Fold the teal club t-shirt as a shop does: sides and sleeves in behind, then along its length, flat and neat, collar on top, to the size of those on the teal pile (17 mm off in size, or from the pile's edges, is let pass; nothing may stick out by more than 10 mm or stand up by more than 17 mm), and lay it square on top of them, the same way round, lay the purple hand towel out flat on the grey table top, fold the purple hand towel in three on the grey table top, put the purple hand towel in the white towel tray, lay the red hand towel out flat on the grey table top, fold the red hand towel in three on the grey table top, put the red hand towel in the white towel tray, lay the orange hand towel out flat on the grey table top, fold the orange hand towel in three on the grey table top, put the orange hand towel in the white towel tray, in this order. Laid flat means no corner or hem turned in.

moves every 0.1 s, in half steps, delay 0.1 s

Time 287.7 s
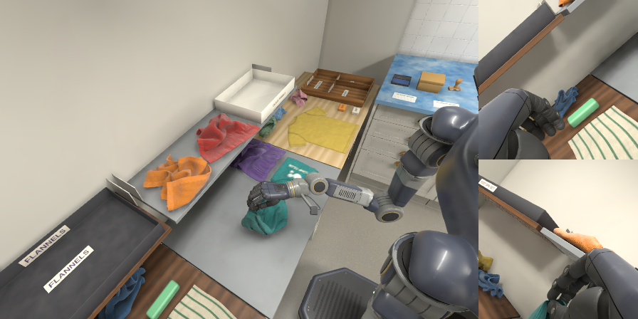C544 R497677370427568488433426490000t515543622i521557625m504556625r487552622l473553609e622693376 L471676267476594523569534436040t515481624i521426625m504426625r487425622l472423609e550685265

R478540462500498498500 L496498490
R478540464500498498500 L498498492498500498500
R478540464e484496486 L496498492
R478540464502500498500 L496498492
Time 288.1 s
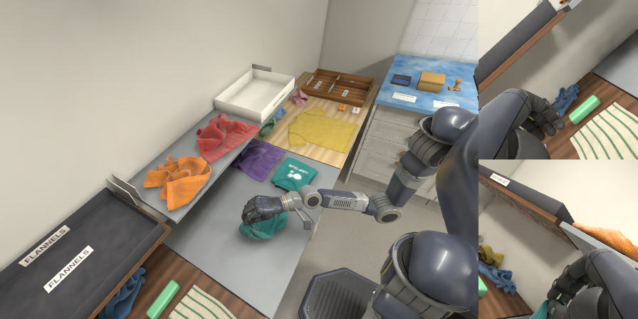C544 R491687361429569488432428489000t515543622i521557625m504556625r487552622l473553609e619692375 L469676265477595522569532435040t515481624i521426625m504426625r487425622l472423609e548683263

R478540462502498496500 L498498492498500498500
R478540464 L498498492
R478538464500498498500 L496498492
R478540462500498496500 L496496492498500500500
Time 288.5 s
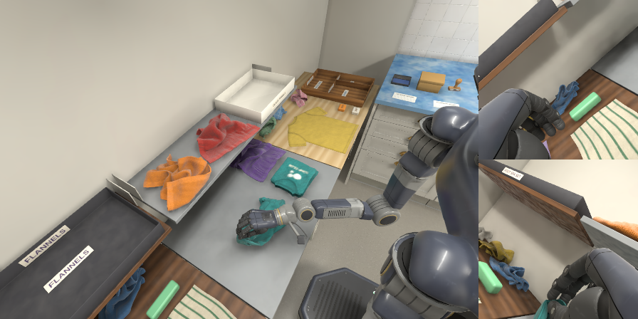C544 R486696353431571487430430487000t515543622i521557625m504556625r487552622l473553609e615691372 L468676263478595521569531435040t515481624i521426625m504426625r487425622l472423609e547682262

R478538462 L498496494
R478538462502500498500 L500498494498500498500
R478538464502500496500 L500498494
R478538464500498496500 L498498496
